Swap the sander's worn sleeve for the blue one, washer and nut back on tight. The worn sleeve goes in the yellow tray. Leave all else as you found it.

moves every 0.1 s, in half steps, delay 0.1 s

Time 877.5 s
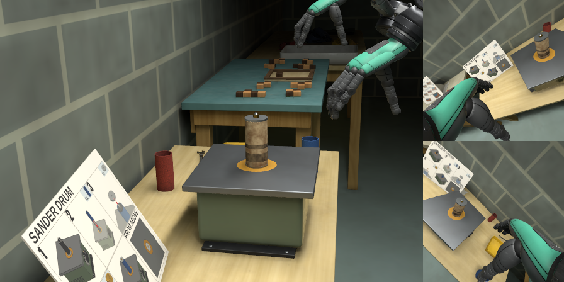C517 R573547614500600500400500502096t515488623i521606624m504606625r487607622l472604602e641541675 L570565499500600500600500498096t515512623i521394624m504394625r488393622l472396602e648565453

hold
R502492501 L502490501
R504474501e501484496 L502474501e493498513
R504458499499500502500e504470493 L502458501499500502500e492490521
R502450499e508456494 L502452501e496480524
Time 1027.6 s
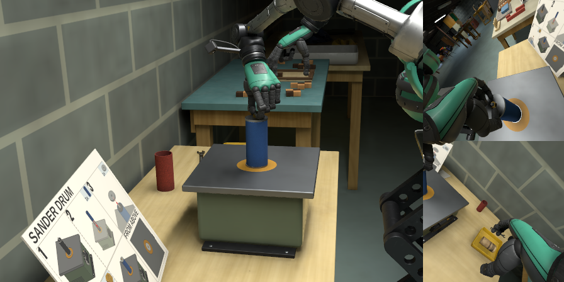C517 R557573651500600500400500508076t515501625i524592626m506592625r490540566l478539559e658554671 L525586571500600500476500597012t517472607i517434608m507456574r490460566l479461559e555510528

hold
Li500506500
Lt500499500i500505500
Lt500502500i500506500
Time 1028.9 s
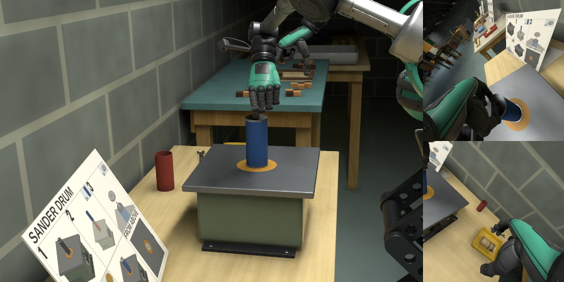C517 R557573651500600500400500508076t515501625i524592626m506592625r490540566l478539559e658554670 L525586571500600500521500598002t519466606i518443609m507456568r491460561l479460555e552510522

L499502496500614500500
L499502496500614498500i506523481m500500497r500499498l500499498
L499504496500614498500e485496407
L501502496500614498500
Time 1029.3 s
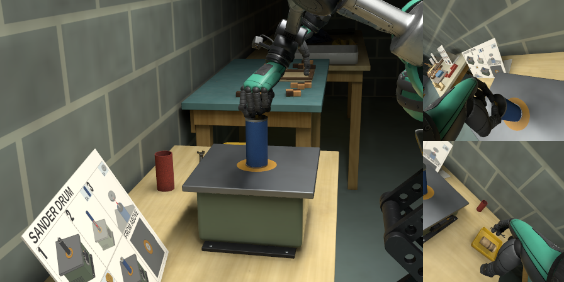C517 R557573651500600500400500508076t515501625i524592626m506592625r490540566l478539559e658554670 L524586571500600500584500554002t519466607i518443609m507456564r491459558l479460553e549506507

L501504496500614500500m500499499r499499498l500499499
L501504498500614500500e500510391
L501504498500614498500
L501504498500610498500e507524403
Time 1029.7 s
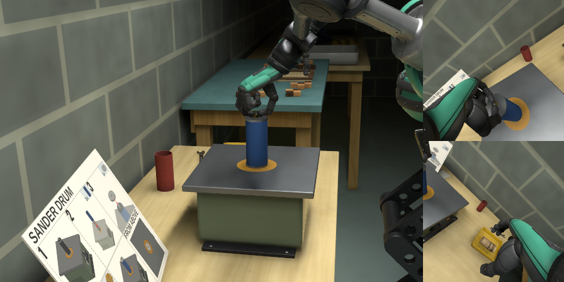C517 R557573651500600500400500508076t515501625i524592626m506592625r490540566l478539559e658554670 L524586571500600500598500478002t519466607i518443609m507455563r490458556l478458551e547508487

L503504497501606498500t501477484i506524480r500498499
L503504497502600500500
L503504497502592500500
L503504497502586500500e495540472
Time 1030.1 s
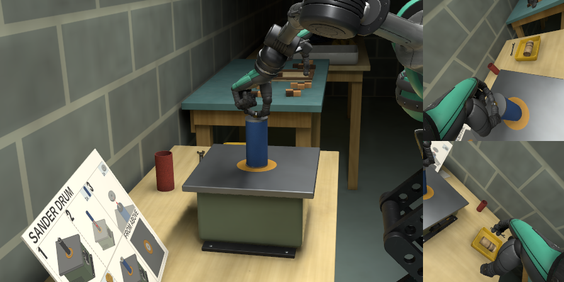C517 R557573651500600500400500508076t515501625i524592626m506592625r490540566l478539559e658554670 L523586571500600500559500419002t519466607i518442609m507455563r490457556l478458551e548514471

L503504497501584498500e490542486
L504502499501584498500
L504502499500586500500
L504502499500594500500e474564529
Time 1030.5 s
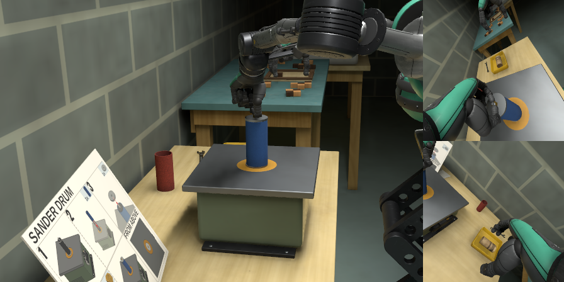C517 R557573651500600500400500508076t515501625i524592626m506592625r490540566l478539559e658554670 L523586572500600500505500400002t519466607i518443609m507455563r490457556l478458551e546522468

L504502499501606498500
L504502499501612498500e473548573
L504502499501614498500
L504502499500614498500e483518605
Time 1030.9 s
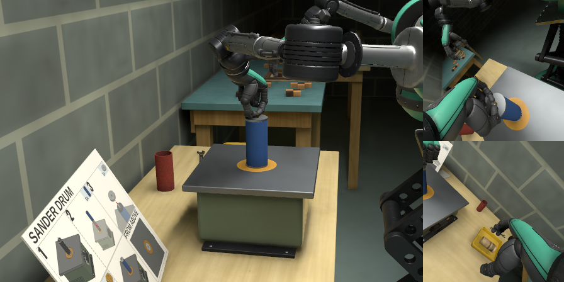C517 R557573651500600500400500508076t515501625i524592626m506592625r490540566l478539559e658554670 L523586572499600500438500422002t518466607i518443609m507455563r490457556l478458551e541534477

L504502499500616498500
L504502499500614498500e501504613
L503500497500612498500
L503500497500582498500
